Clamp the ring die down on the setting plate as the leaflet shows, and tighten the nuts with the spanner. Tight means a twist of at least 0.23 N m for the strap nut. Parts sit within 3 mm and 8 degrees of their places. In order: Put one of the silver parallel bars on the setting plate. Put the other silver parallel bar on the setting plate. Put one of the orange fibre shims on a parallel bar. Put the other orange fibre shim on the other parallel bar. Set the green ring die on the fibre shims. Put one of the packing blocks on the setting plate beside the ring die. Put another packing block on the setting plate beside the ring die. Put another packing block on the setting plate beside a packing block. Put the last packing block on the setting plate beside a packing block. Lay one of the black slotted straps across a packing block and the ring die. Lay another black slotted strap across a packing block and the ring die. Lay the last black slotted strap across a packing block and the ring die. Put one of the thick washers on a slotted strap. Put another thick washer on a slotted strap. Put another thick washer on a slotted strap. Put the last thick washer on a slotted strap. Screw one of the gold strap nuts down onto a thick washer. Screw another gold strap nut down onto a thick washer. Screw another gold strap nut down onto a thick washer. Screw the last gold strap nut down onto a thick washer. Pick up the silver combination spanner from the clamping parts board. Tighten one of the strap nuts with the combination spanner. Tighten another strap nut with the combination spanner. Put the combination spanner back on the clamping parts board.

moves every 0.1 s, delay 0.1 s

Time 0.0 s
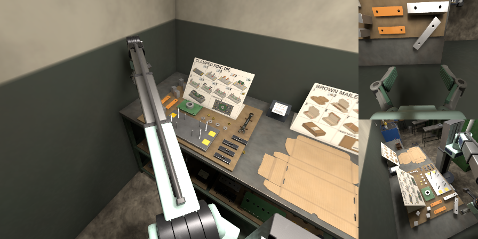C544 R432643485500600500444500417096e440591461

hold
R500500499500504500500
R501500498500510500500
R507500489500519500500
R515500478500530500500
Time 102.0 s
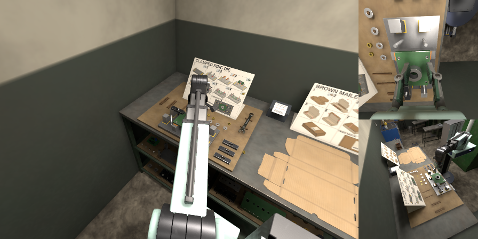C544 R519661413500600500444500417038e515608389

R551518458
R553524463
R553527466
R553529469
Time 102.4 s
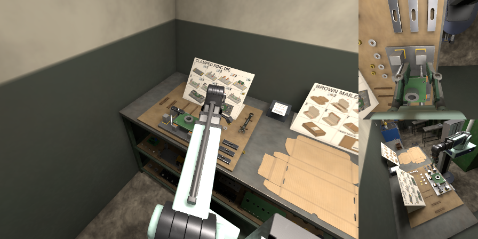C544 R536667399500600500444500417038e529613376

R551530470
R546529474
R538526479
R525521486
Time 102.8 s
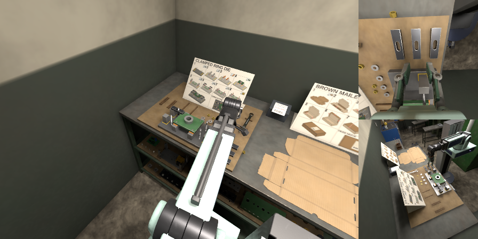C544 R553676389500600499444499417038e542621367

R513516492
R505510497
hold
hold
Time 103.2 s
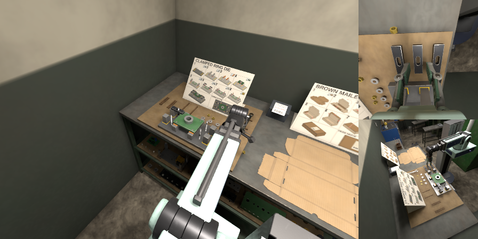C544 R559682385500600499444500417038e547626364

hold
hold
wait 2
R500500500500500500510
hold
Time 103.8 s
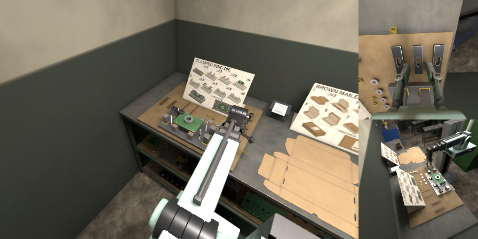C544 R559683386501600499444500417038e547626364

hold
hold
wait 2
R500506500
R500512500
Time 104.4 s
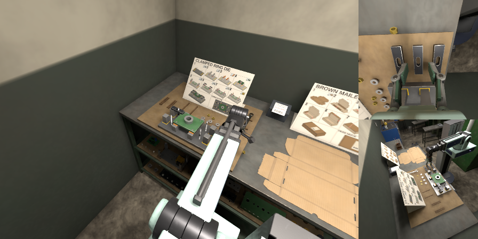C544 R559683386501600499444500417048e547626364

R500518500501501501500
R500521500
R500518500
R500513500
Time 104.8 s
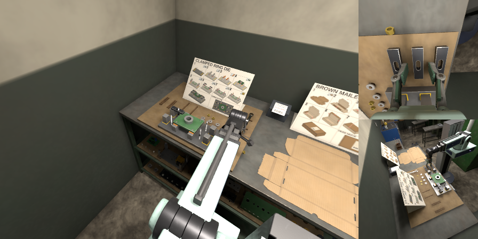C544 R559689385500600500443500418048e547630364

R500507500
hold
R500501500
R500500500500500500466
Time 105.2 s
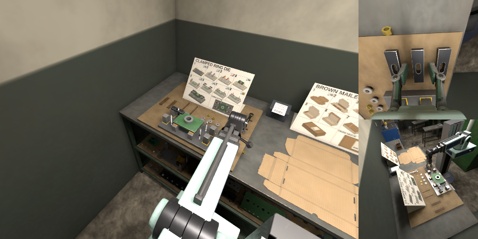C544 R559691386500600500443500418048e547633364

hold
R500500500
hold
hold
hold
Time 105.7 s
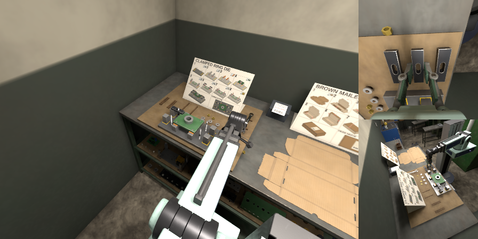C544 R559691385500600500443500418025e548633364

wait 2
R500490500
R499478501
R494459503
R487446507
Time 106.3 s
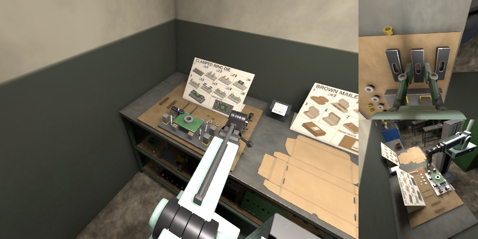C544 R559689386500600500443500418025e547631363

R476442515
R465447522
R454458529
R447468533
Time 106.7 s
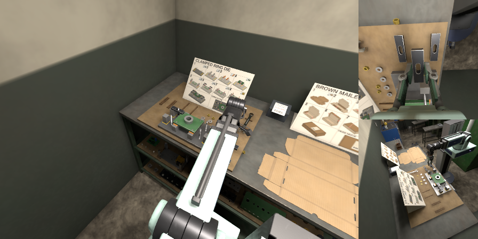C544 R553671390500600500443500418025e542617367

R443477535
R441484537
R440491538
R439495538
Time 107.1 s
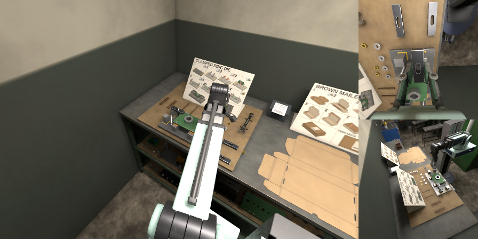C544 R535662401500600500443500418025e528609377

R439498538
R439499539
R438500539
R438500539
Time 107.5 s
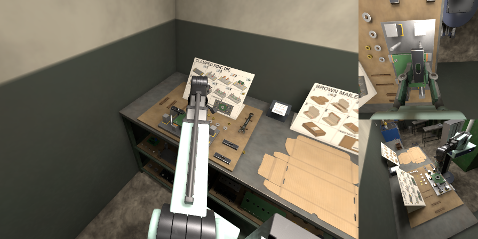C544 R514661413500600500443500418025e511608389

R439501538
R441501537
R446503534
R454505529
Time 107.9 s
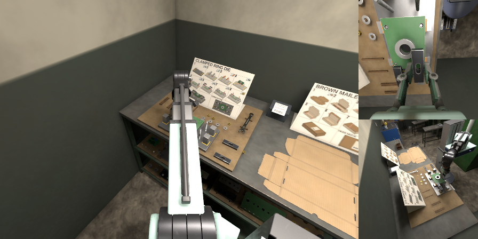C544 R494661426500600500443500418025e495608401

R469508519
R483510510
hold
R498504501
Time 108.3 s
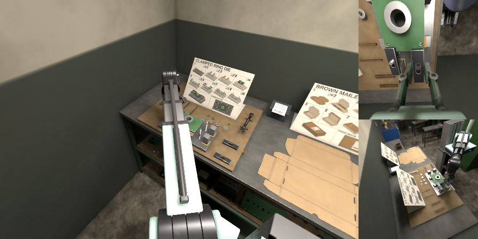C544 R486663439500600500442500419025e489609414

hold
hold
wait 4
R500500499500499499500
R500501499
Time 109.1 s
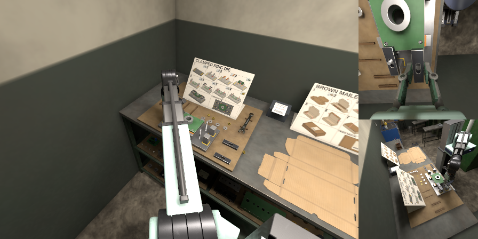C544 R481665434500600500443500418025e484611409

R500503499
R500504500
R500505500
R500505500
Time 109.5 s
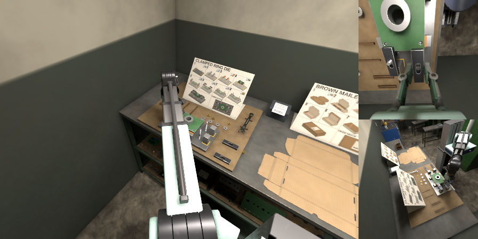C544 R481666434500600500444500417025e484612409

R500505500
hold
hold
R500500500
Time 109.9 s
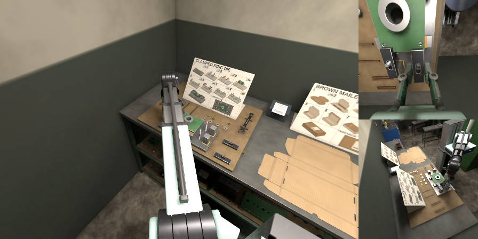C544 R481668434500600500444500417025e484613409

hold
hold
R500506500
R500512500
R500514500
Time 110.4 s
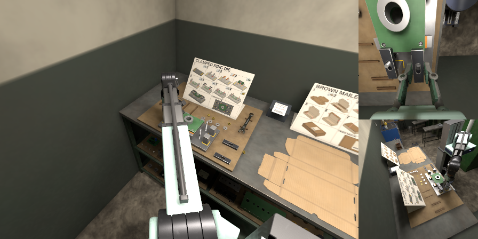C544 R481669434500600500444500417025e484614409

R500512500
hold
hold
R500501500
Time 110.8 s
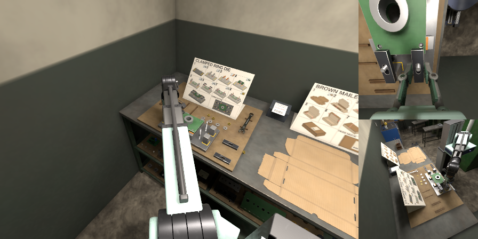C544 R481672434500600500444500417025e484617409

hold
hold
R500499500500500500500
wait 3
R500500500500500500513
hold
hold
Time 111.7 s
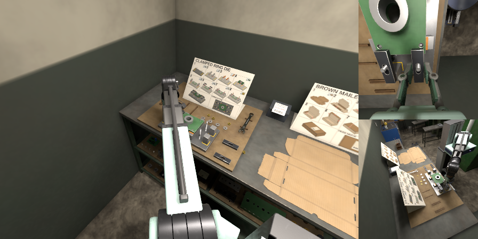C544 R481672434500600500444500417030e484617409

hold
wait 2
R501492499500500499509
R504483497
R518478486
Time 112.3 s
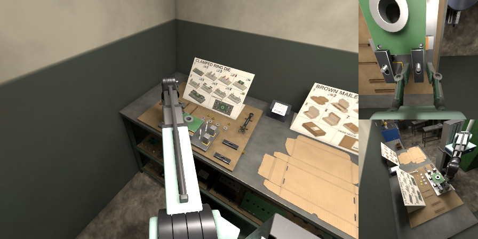C544 R481672434500600500444500417038e484617409

R534479474
R547483464
R552486459
R554489458
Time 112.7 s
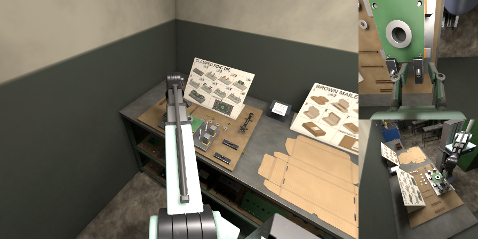C544 R490665427501600501444501417047e491611402

R555491459
R556494460
R558498463499500500500
R560503467
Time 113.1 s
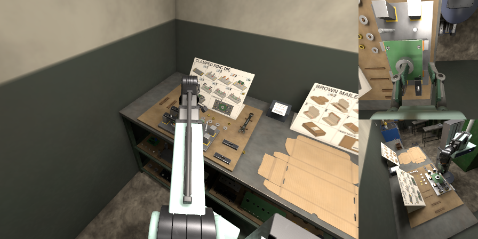C544 R508662414500600501444501417047e507609389

R562509472
R563515477
R563519481
R563523485
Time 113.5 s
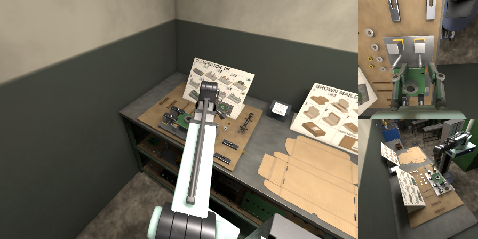C544 R529664404500600500444500417047e523611380

R563526487
R562528490500501499500
R560529491
R553527492
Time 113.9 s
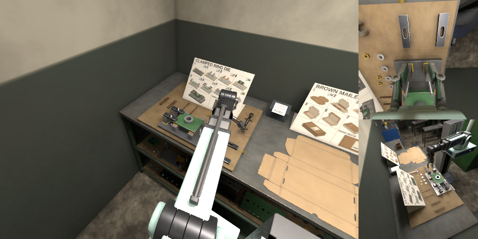C544 R550672399500600500444500417047e541617376

R545524493
R530520496
R516516498
R506511499
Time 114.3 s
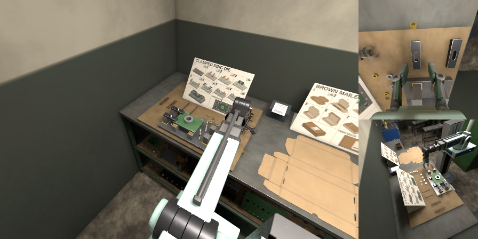C544 R566680397500600500443500418047e554624375

hold
hold
hold
hold
